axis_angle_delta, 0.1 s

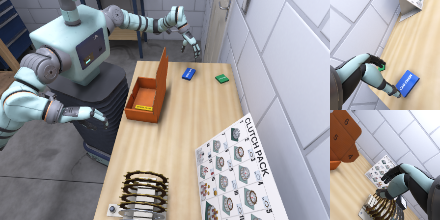R 422 -360 268, 33 17 -93, 83 42 37, 26, tips 13 20 104, 18 59 105, 4 59 105. L 500 291 151, -1 0 -100, -97 22 0, 78, tips 12 6 105, 18 -84 105, 3 -84 106. Base. Camera 751 -576 745, -27 58 -77, 91 41 -1

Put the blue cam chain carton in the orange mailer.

right position: 0.0 0.0 0.0; gripper: 2.6; thumb: 0.0 0.0 0.0; index: 0.0 0.0 0.0; middle: -0.1 0.0 0.0
left position: 0.5 0.3 -3.2; rotation: 0.04 0.00 1.00 8.5; gripper: 7.7; thumb: 0.0 0.0 0.0; index: 0.0 0.0 0.0; middle: 0.0 0.0 0.0
base: 0.0 0.0 0.0
